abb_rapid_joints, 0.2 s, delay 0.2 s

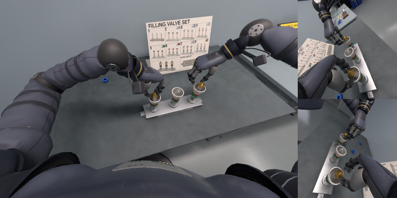R joints 102 60 -97 104 126 -69 -54, 470 -202 156, -1 -1 -100, -4 100 -1, 25, tips 15 26 125, 24 66 125, 6 66 125, -10 40 66, -21 40 59. L joints 71 32 -60 131 70 -84 32, 384 4 160, 0 0 -100, -50 86 0, 26, tips 14 -27 124, 23 -69 125, 6 -67 125, -10 -40 66, -21 -39 60. Torso joints 685. Base. Camera 125 5 504, 55 3 -83, 6 -100 0
T_ROB_R: MoveAbsJ [102.3,60.5,-97.4,103.9,125.7,-68.6,-54.1], vmax, fine, tool0;
T_ROB_R: g_MoveTo 24.9;
T_ROB_R: Set_thumb [14.9,26.3,124.6];
T_ROB_R: Set_index [23.6,66.3,125.1];
T_ROB_R: Set_middle [6.2,66.1,125.1];
T_ROB_R: Set_ring [-9.7,40.4,66.2];
T_ROB_R: Set_little [-21.4,39.5,59.4];
T_ROB_L: MoveAbsJ [71.5,31.5,-59.9,131.0,70.2,-84.1,32.0], vmax, fine, tool0;
T_ROB_L: g_MoveTo 26.3;
T_ROB_L: Set_thumb [14.4,-26.8,124.4];
T_ROB_L: Set_index [23.3,-69.1,125.5];
T_ROB_L: Set_middle [6.1,-67.1,125.1];
T_ROB_L: Set_ring [-9.9,-40.3,66.1];
T_ROB_L: Set_little [-21.4,-39.0,59.6];
Set_torso [685.3];
Set_base [0.0,0.0,0.0];

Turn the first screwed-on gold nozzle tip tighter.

T_ROB_R: MoveAbsJ [103.0,68.1,-96.6,113.6,125.0,-69.1,-52.7], vmax, fine, tool0;
T_ROB_R: g_MoveTo 25.9;
T_ROB_R: Set_thumb [14.7,25.9,124.3];
T_ROB_R: Set_index [23.5,67.3,125.9];
T_ROB_R: Set_middle [6.1,67.5,125.5];
T_ROB_R: Set_ring [-9.7,40.4,66.3];
T_ROB_R: Set_little [-20.8,39.6,58.6];
T_ROB_L: MoveAbsJ [72.1,30.4,-60.9,131.4,69.7,-84.2,33.8], vmax, fine, tool0;
T_ROB_L: g_MoveTo 0.0;
T_ROB_L: Set_thumb [18.2,-57.2,112.2];
T_ROB_L: Set_index [21.7,-52.5,120.3];
T_ROB_L: Set_middle [6.0,-52.3,119.2];
T_ROB_L: Set_ring [-9.9,-40.2,63.1];
T_ROB_L: Set_little [-20.4,-39.0,56.6];
Set_base [-0.1,0.0,0.0];
